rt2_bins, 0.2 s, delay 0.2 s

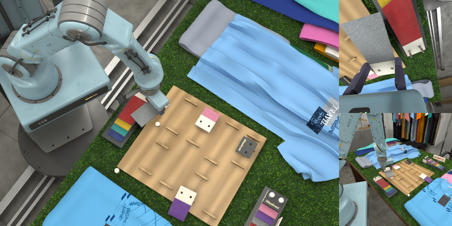R 311 290 864, 0 0 -100, -99 -17 0, 57. Base. Camera 849 3 2179, -32 22 -92, 52 85 2

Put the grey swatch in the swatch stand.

0 126 129 124 128 128 138 87 128 128 128
